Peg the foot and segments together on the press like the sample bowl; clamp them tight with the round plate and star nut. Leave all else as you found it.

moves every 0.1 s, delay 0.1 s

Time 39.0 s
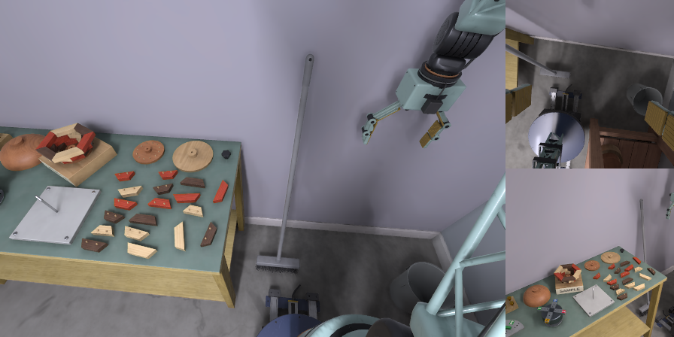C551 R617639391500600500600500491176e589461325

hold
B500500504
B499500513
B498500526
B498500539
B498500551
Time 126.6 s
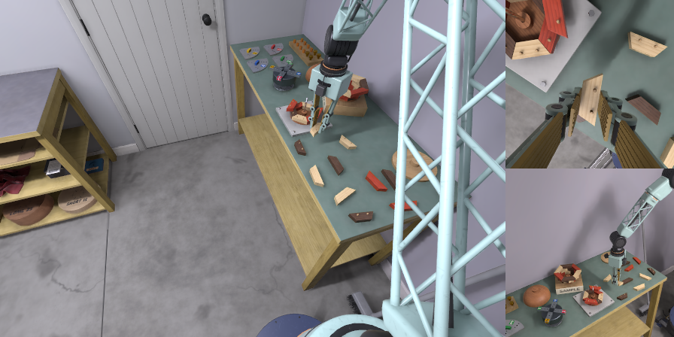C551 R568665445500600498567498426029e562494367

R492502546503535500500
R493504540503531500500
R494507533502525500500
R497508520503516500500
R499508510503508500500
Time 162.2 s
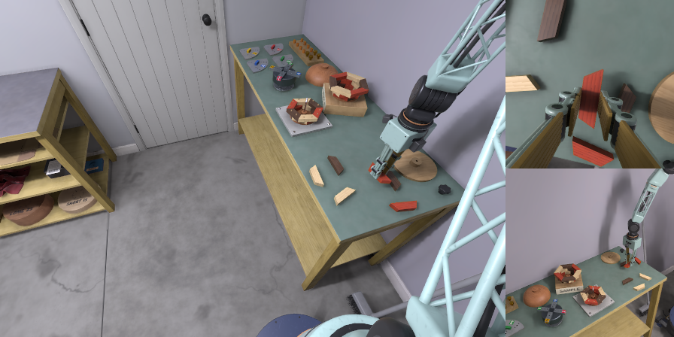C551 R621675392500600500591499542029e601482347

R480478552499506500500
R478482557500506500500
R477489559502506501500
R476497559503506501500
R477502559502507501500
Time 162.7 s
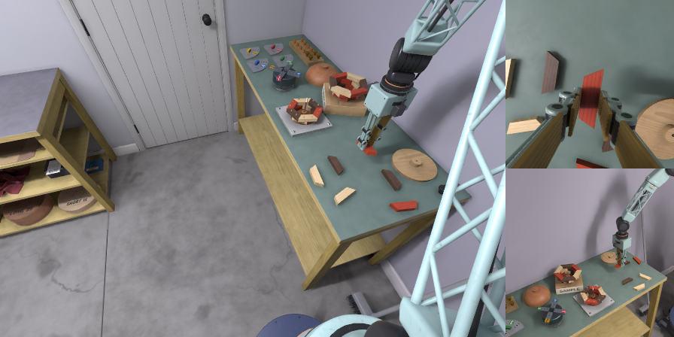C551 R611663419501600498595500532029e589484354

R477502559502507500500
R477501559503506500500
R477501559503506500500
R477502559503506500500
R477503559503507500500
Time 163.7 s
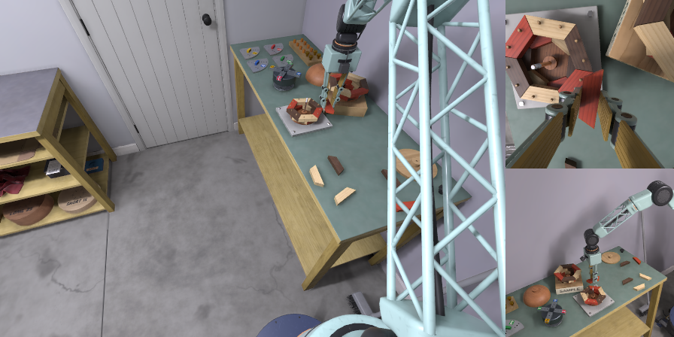C551 R585663483500600497600500507029e571523384

R495502512
R499501504
hold
hold
hold
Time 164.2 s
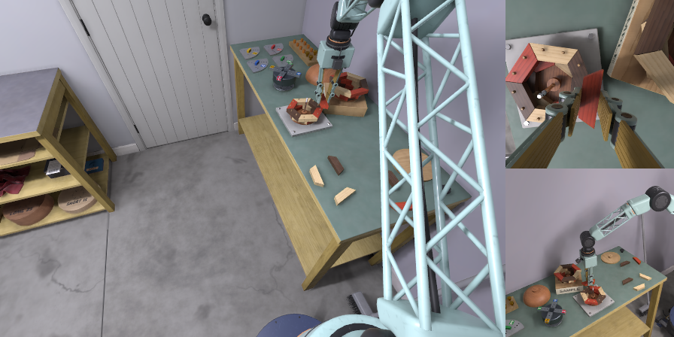C551 R583664489501600500600499505029e570524385

hold
R500504500
R499508500501500501500
R498511500
R498510500
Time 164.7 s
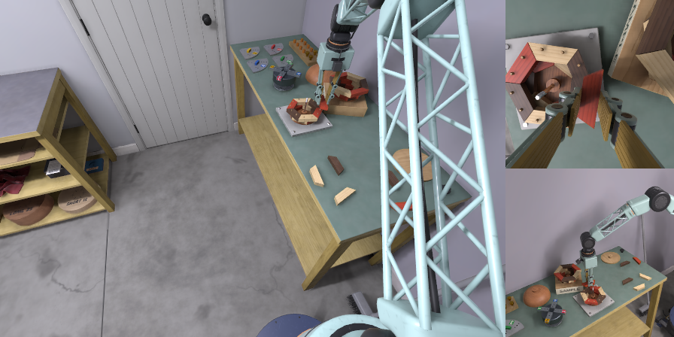C551 R582666489500600500600500505029e571525386

R499509500
R499507500
R500505500
R500507500
R500509500
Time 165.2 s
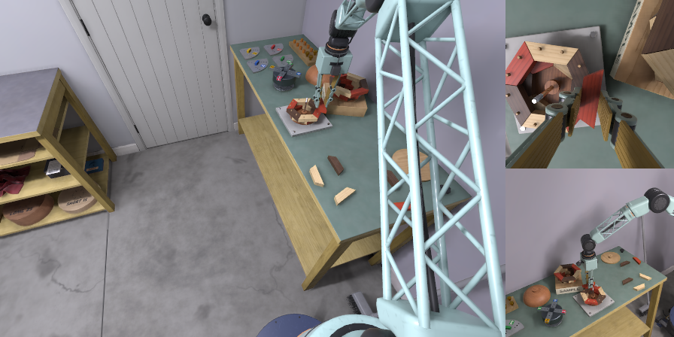C551 R582670489500600500600500505029e571527387

R500509500
R500509500
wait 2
R500505500
R500502500500500499510
R500501500500500499505
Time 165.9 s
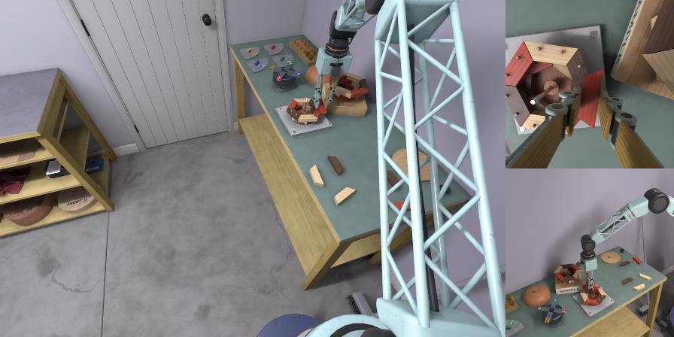C551 R582670489499600500600501505029e571528387

hold
hold
R500499500
R500493500
R500486500
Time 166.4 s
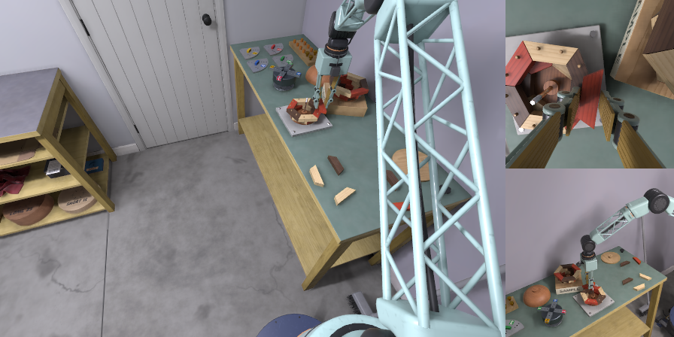C551 R582670489500600500600500505034e570527387

R501476499
R503472496
R508480487
R514492477500499500506
R522500463499498500500
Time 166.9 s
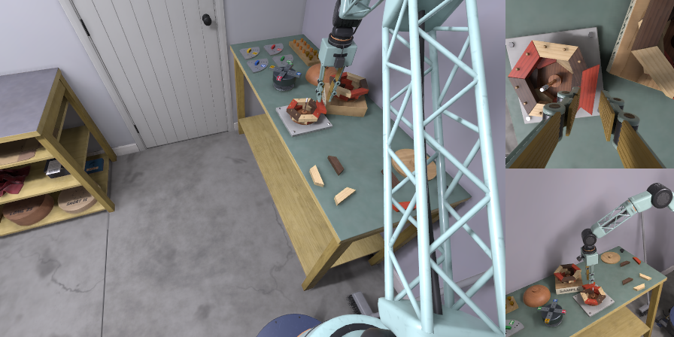C551 R585660485500600501600500505034e572516381

R528499454499497501500
R532499449499497501500
R532499448499497500500
R532500447498497500500
R532499447498497500500
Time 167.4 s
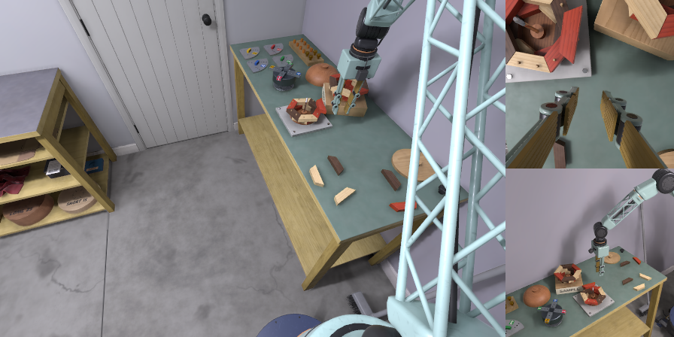C551 R599660461500600502599500510040e581501370

R533500447498497500500
R532500447497497499500
R532502447497497499500
R532505447498497500500
R533513447498497500500
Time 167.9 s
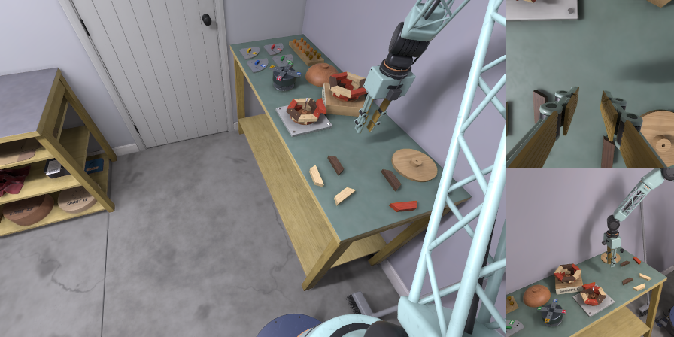C551 R618660429500600502599500517040e595486353

R533522447
R532526449497498499500
R531526450498497499500
R526526456498497499500
R521525464
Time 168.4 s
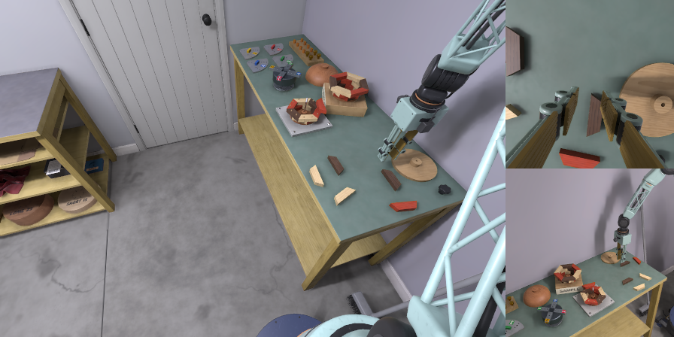C551 R634671403499600502598500521040e608485347

R513518478498499499500
R507509490
R502503497
hold
hold
